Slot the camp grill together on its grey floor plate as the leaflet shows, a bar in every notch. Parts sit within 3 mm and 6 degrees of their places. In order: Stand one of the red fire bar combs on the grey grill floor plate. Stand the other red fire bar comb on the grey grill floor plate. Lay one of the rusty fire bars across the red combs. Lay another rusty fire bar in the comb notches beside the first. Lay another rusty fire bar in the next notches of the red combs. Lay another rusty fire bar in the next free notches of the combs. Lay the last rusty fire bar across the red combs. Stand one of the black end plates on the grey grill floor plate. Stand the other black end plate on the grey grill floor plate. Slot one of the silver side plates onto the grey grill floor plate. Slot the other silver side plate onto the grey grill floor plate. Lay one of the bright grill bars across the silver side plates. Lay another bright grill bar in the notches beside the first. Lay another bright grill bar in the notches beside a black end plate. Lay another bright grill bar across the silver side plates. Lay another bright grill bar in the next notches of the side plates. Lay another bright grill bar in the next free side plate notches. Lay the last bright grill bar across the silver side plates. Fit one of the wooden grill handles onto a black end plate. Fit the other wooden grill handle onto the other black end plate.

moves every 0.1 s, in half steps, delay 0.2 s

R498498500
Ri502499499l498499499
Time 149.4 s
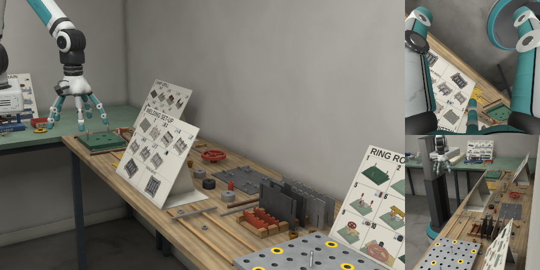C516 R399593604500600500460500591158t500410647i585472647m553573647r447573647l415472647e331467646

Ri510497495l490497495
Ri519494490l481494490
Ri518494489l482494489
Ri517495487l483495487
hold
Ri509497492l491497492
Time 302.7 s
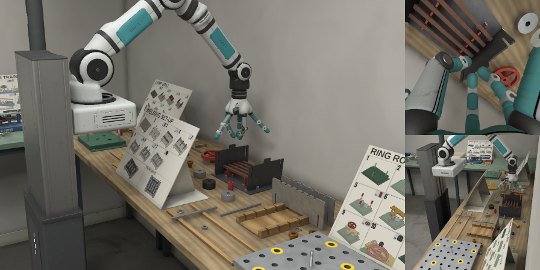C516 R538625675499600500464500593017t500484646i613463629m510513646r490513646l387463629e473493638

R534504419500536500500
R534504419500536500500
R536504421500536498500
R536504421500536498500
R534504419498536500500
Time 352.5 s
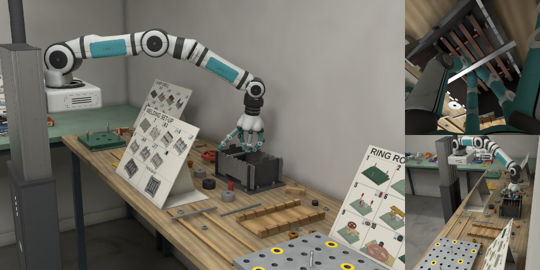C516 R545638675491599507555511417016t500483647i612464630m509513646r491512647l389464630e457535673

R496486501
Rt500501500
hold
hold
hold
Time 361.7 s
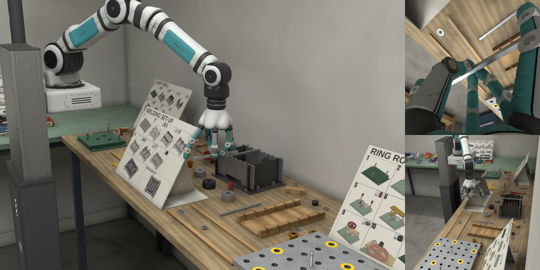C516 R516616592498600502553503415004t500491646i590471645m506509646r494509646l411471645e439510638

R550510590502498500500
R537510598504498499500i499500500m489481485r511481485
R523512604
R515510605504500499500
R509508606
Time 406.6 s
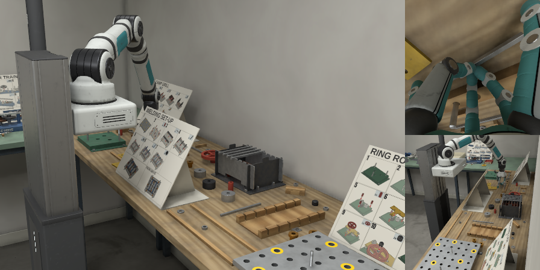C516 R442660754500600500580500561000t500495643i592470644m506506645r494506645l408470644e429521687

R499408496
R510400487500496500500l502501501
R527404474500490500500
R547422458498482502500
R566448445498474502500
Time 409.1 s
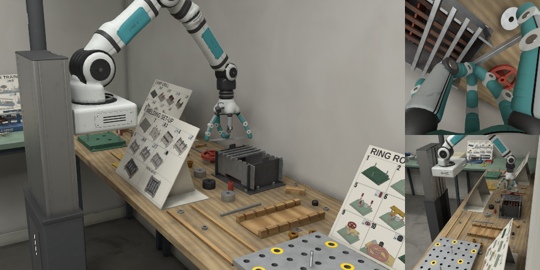C516 R531627678503600492466508594000t500495643i589471645m506506645r494507645l411471645e469492642

R573504436498470498500
R556526451498476498500
R534540469498484498500
R512542486
R501530496
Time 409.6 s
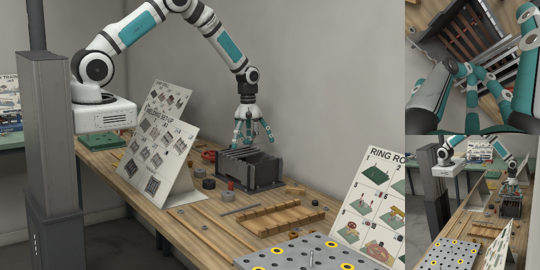C516 R548631664505599491444510582000t500495643i589471645m506506645r494507645l411471645e479499637

R498512498
hold
hold
R498500498506500503500
R500500498511500509500
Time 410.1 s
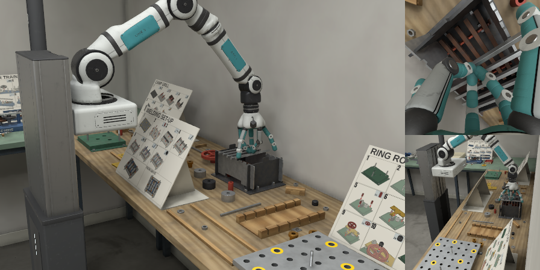C516 R549636663506599491444511582000t500495643i589471645m506506645r494507645l411471645e480501637

R501500494516500512500
R503500494518500514500
R503502496516500512500
R502504498511502509500
R500508498
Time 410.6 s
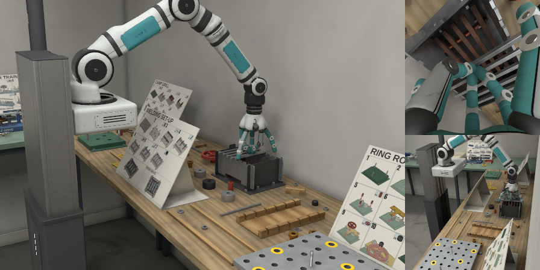C516 R549636663495600504444494582000t500495643i589471645m506506645r494507645l411471645e483503633

R498510496
R498508498
R498502498
hold
hold
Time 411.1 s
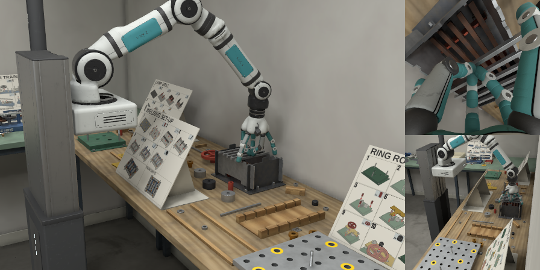C516 R549638663494600507444491583000t500495643i589471645m506506645r494507645l411471645e485505632

R498500498m488485486
R498498498t500511492i506498497m491490491r508490491l494498496
Rt500499499i515495491m498499497r502499497l487495492
R498496498t500490503i519494488m503506501r497506501l482494489
R498494498t500489504i516495489m504506502r497506502l483494488
R500492498i510497492l489496491
R500492498t500497501l494498494
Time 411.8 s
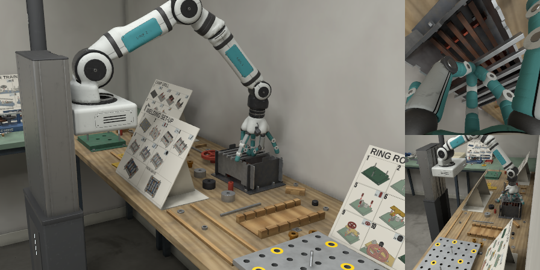C516 R549638663494600507444491583007t500489644i605465635m507509645r493509645l396466637e484504632

R500492498
R498490498i503499497m500501500
R498488498i503499497
Ri504499496l499500500
R500496498
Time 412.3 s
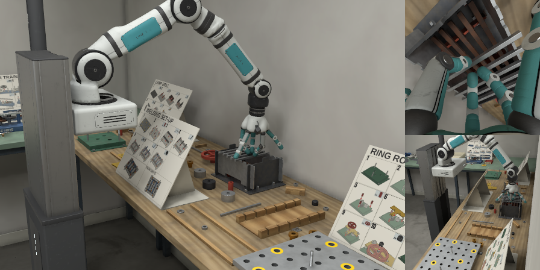C516 R549636663494600507444491583015t500484646i610464632m509513647r491512646l388463629e484503632

hold
hold
R498478498
R494458501500498500500
R480450517500490500500
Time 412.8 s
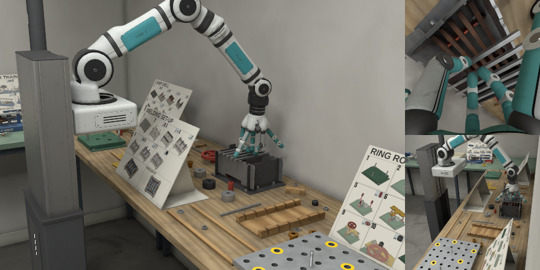C516 R549634663494600506444491583015t500484646i610464631m509513647r491512646l387463629e483502632

R464456537500480500500
R448474555498470498500
R438490564498464498500
R432498569500464498500
R434500569500464498500
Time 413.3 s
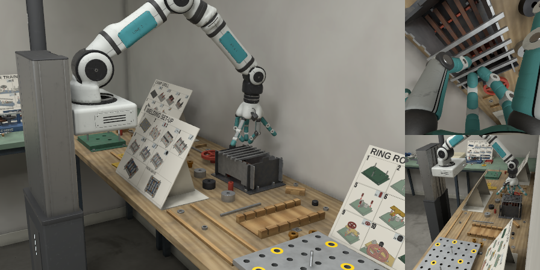C516 R540626672494600504431493572015t500484646i610464631m509513647r491512646l387463629e475495637

R436498569500464498500
R438498568500462500500
R443498572500462500500
R445500574500464498500
R449500575502464498500
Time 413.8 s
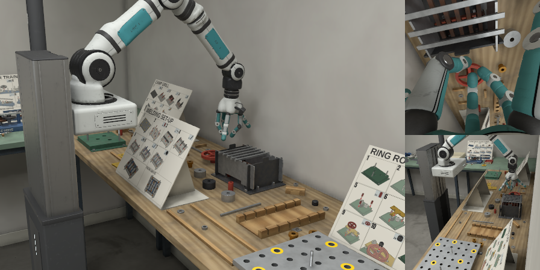C516 R523626692494600501410494543015t500484646i610464631m509513647r491512646l387463629e467493647

R453498576502464498500
R460498580500464498500
R462498581500464498500
R464500583502464498500
R468498585502462498500
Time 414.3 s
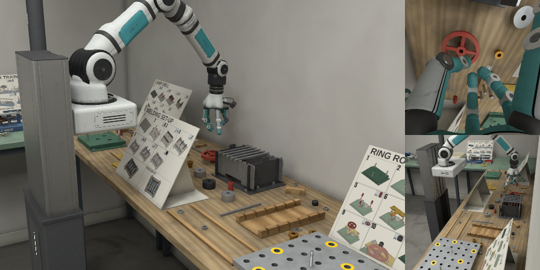C516 R511626714496600499401497510015t500484646i610464631m509513647r491512646l387463629e461497659

R473498586502462500500
R477498588502464500500
R477498588502464498500
R479498587504464498500
R480498583504466498500
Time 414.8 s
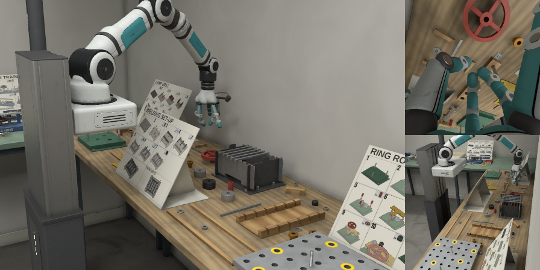C516 R503626741498600498404498472015t500484646i610464631m509513647r491512646l387463629e457508670

R483498575502470498500
R485498558502476500500
R491498537502484500500
R494496517502492500500
hold
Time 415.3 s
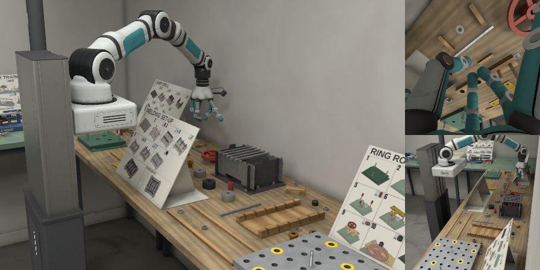C516 R500626759500600499414499449015t500484646i610464631m509513647r491512646l387463629e454522678

hold
hold
hold
hold
R496514497
R493532495
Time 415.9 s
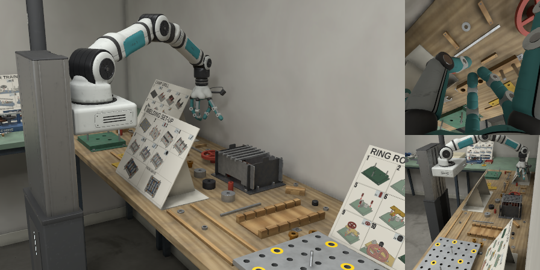C516 R499626761500600500415500448015t500484646i610464631m509513647r491512646l387463629e454522679

R487552492
R485566492
R485578492
R489584493
R493584495
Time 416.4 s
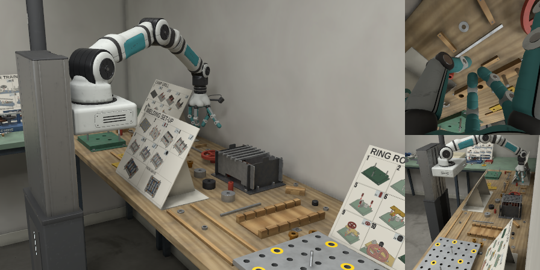C516 R496642760500600500415500448015t500484646i610464631m509513647r491512646l387463629e454529681

R496578497
R498562496
R500548498
R500534498
R499522496
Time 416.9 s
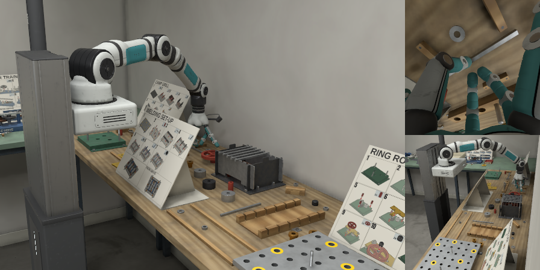C516 R495661760500600499415499448015t500484646i610464631m509513647r491512646l387463629e455544683

R499510496
hold
hold
Rt500501500i502499498m499499500r501499500
Rt500504500m497496500r503496500
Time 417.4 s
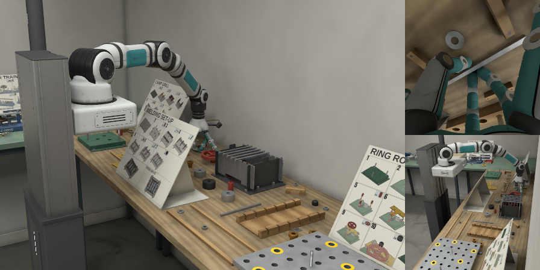C516 R496664760500600500415500448015t500484646i610464631m509513646r491512646l387463629e455547683

hold
Rt500504500m497496500r503496500
Rt500505500m497496500r503496500
Rt500501499m499499499r501499499
Rt500509494i501500499m494493494r505492494l502501501
Rt500518487i498501502m489486488r510486488l504501504
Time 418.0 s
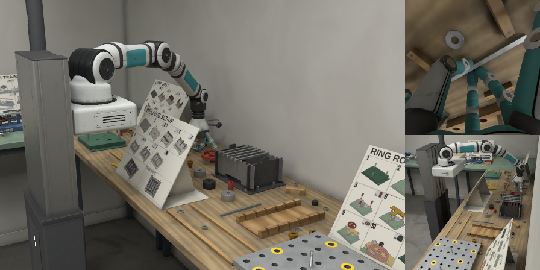C516 R495664760500600500415500448007t500488647i611464631m507509648r493509648l387463629e455547683

Rt500524483i495502504m487482485r513482485l506502505
Rt500522484i493502505l506502505
Ri494502505l506502505
Ri494502504l506502505
Rt500517488i494502504l506502504
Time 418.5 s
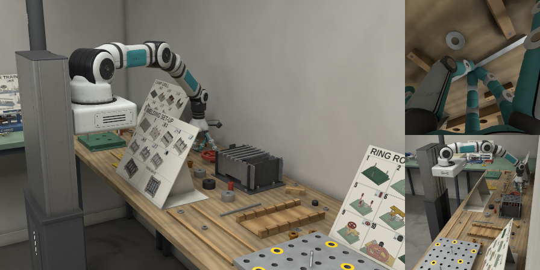C516 R496664760500600500415500448000t500494643i604466637m506507645r495507645l395466635e455547683

R497502494t500517487i495502503l506502504
R497498494i494502504l506502504
R498492496500500500500i494502503l506502504
R499486496
R499476496i497501501
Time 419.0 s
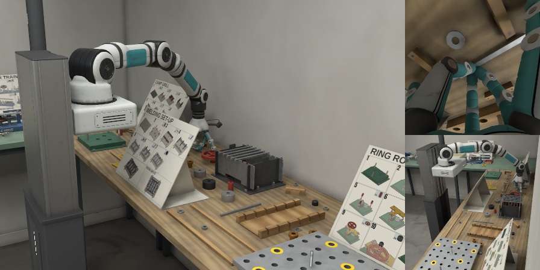C516 R496664760500600500415500448000t500494643i595469643m506506645r495506645l403469642e455546683

R499458496i496501502l501500500
R499438496
R499416496l501500500
R501404492500502500500l502501501
R507402477500508500500l503501501
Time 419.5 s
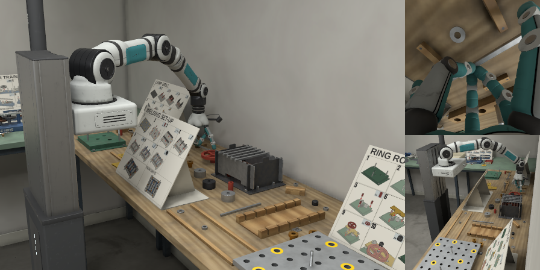C516 R496651759500600500415500448000t500494643i589471645m506506645r495506645l407470643e455534682

R515408456500516500500l503501501
R524430432500526498500l503501501
R530454416500532498500
R533476407500536498500
R534488405500536498500
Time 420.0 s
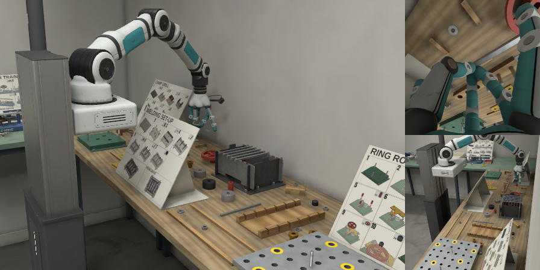C516 R499632749501600501408501461000t500494643i589471645m506506645r495506645l411471645e455511673

R532494405500536498500
R532494405500536498500
R532492405500536498500
R532492405500536498500
R533494407499536496500
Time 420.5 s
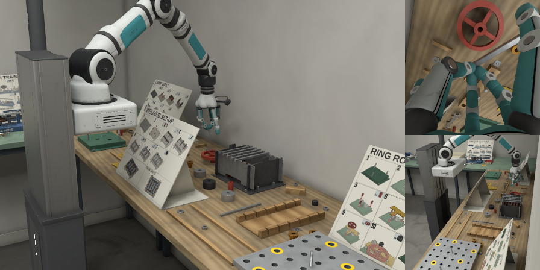C516 R509629721503600500400503498000t500494643i589471645m506506645r495506645l411471645e459498661

R535494407499536496500
R537494407498536498500
R537494409498536498500
R539494410498536496500
R543492412498536496500
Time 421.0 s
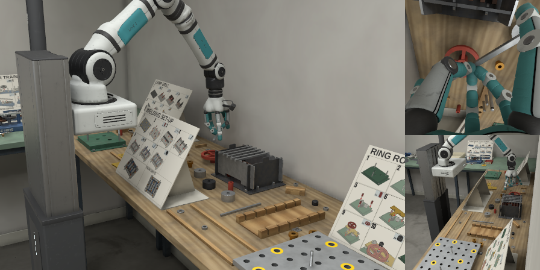C516 R518628698505600499404505529000t500494643i589471645m506506645r495506645l411471645e463491649

R547492413498536498500
R552494417498536498500
R561494422498536498500
R570494429498536498500
R578494434498534496500
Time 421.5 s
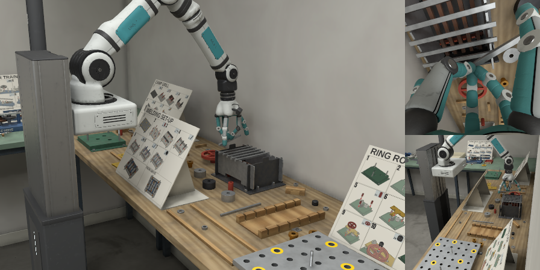C516 R531627675506600495420508559000t500494643i589471645m506506645r495506645l411471645e469490639

R581498441498532496500
R569516453498528498500
R550536465500520498500
R526542481500510498500
R507536493
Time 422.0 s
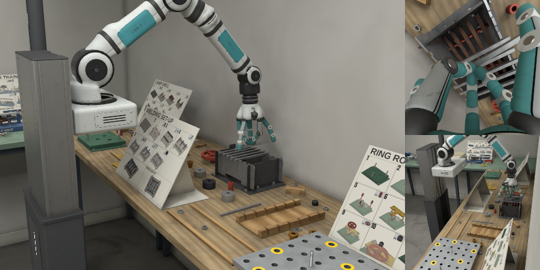C516 R550629660506599492441510580000t500494643i589471645m506506645r495506645l411471645e479498634

R498520498
hold
R498498500
hold
R500500498
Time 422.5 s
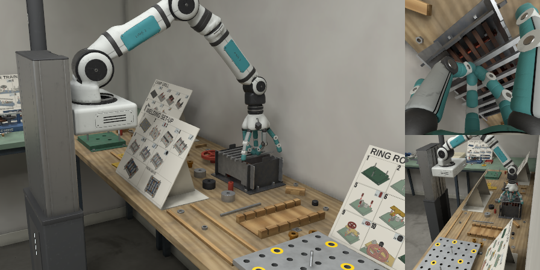C516 R552636658506599491443511582000t500494643i589471645m506506645r495506645l411471645e482502635

R500504498500502500500
R498510500
R498514500
R498514498
hold
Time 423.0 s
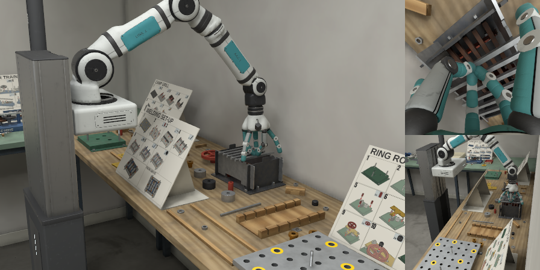C516 R552638659506599491444511582000t500494643i589471645m506506645r495506645l411471645e483503635

hold
R500500498
hold
Rt500517487m488485487r512485487
Rt500511492i506498497m491490491r508490491l494498497
R498498498t500500499i513496492m498499498r502499498l484495491
R498496498t500491503i517495490m503506501r497506501l482494489
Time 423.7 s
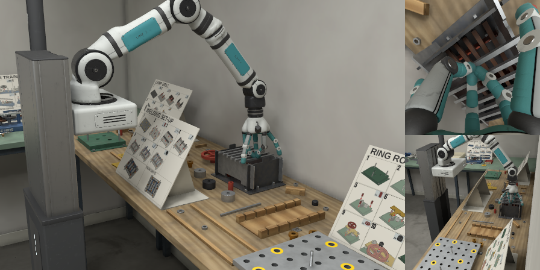C516 R553639659506599491444511582000t500494643i590471645m506506645r495506645l410471644e483504635

Rt500490504i518494487m503507502r496507502l485495490
R500494498t500490504r497506502l490497491
R500494498t500494502
R498492498t500499500i503499497m501502501l496499496
R498492498l496499496
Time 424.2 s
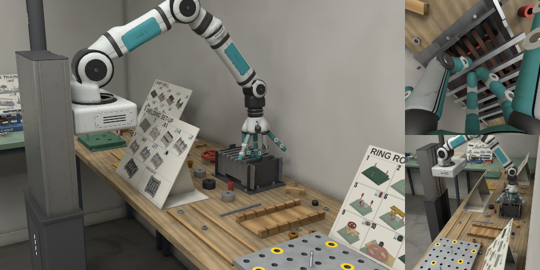C516 R553638659506599491444511582016t500482647i611464631m509512646r491512646l391465633e483504635

R500490498t500502499
R500488498
Rt500501500
hold
R498498498
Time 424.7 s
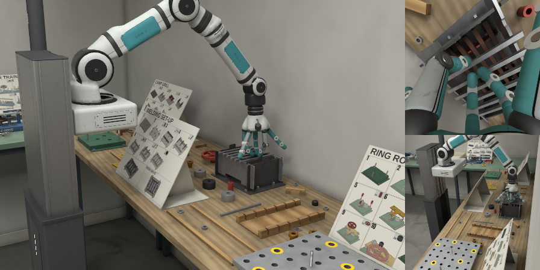C516 R553636659506599491444511582016t500484646i611464631m509513647r490513647l390465632e482502635

hold
R498494498
R498480498
R497462494
R493452473502500500500
R487454447
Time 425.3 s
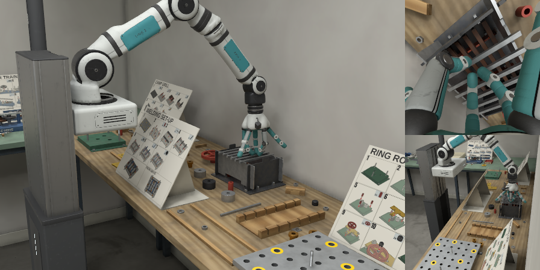C516 R552634659506599491444511582016t500484647i611464631m509513647r490513647l390465632e480500634

R482472420504502501500
R478490402504502503500
R476498394502500504500
R475498396502500504500
R475498396504500503500
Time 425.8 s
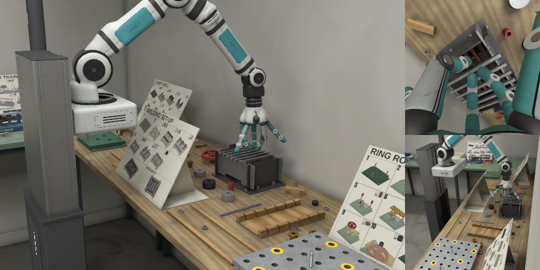C516 R547626637504600494444507583016t500484647i611464631m509513647r490513647l390465632e476490622

R475498396504500503500
R475498396
R473500399502502504500
R476498406
R479498414502500502500
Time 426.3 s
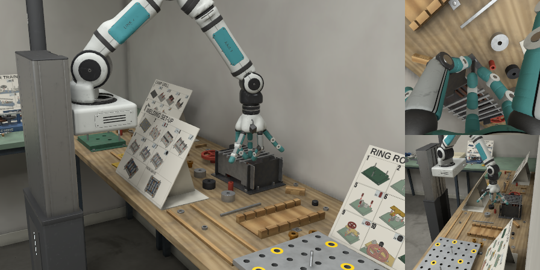C516 R541626612502600498444503583016t500484647i611464631m509513647r490513647l390465632e474485608

R484498434502500502500
R488498455
R493498479
hold
hold
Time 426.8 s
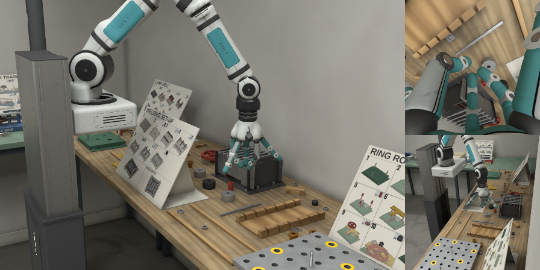C516 R536626594500600500445500583016t500484647i611464631m509513647r490513647l390465632e472484600

R498498500
hold
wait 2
R496500501
hold
hold
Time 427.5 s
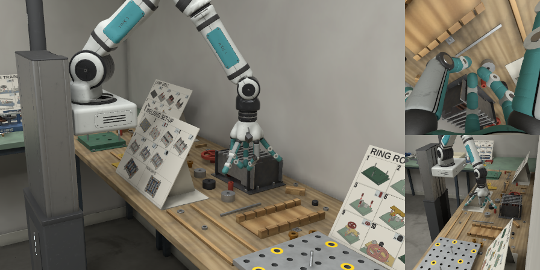C516 R536626594500600500445500583016t500484647i611464631m509513647r490513647l390465632e472484600

hold
R496514502
R495532505
R491552509
R489566511
R489578509
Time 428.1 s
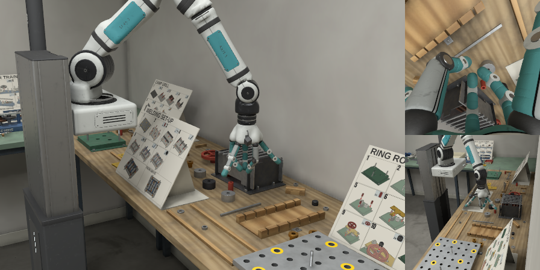C516 R536631595500600500445500583016t500484647i611464631m509513647r490513647l390465632e476487600

R493584507
R494584503
R496578501
R496564501
R496548501
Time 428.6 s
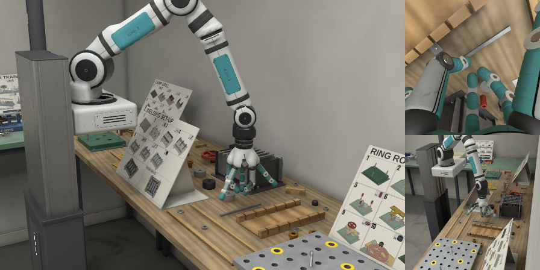C516 R534653597500600500445500583016t500484647i611464631m509513647r490513647l390465632e488502600

R498534500
R498524498
hold
R498502500
R498502500t500503500m498497500r502497500
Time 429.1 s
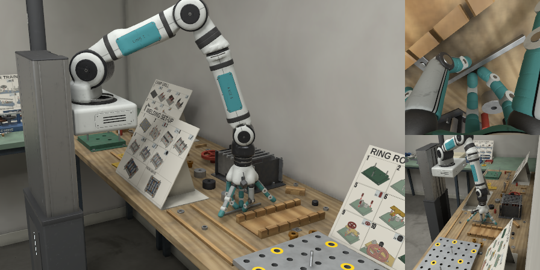C516 R534664597500600500445500583015t500484646i611464631m509513646r491513646l390465632e492509600

Rt500505500m497496500r503496500
hold
Rt500505500m497496500r503496500
Rt500501500m500499500r500499500l497499497
Rt500509494i500500499m495493495r505493495l498499498
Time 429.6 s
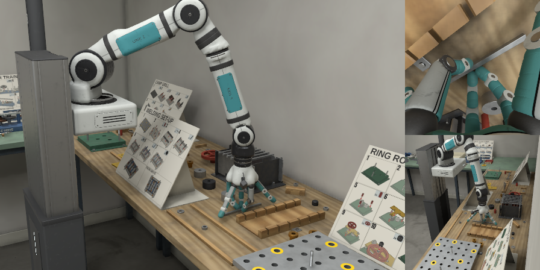C516 R534664597500600500445500583008t500488647i611464631m507510647r493510647l390465632e492509600

Rt500518487i497501502m490486489r510486489l501500501
Rt500524482i495502504m487482484r513482484l504501503
Ri495502504m487483485r513483485l506502504
Rt500522485i497501503r512483486l506502505
Rt500521485i498500501m488483486l506502504
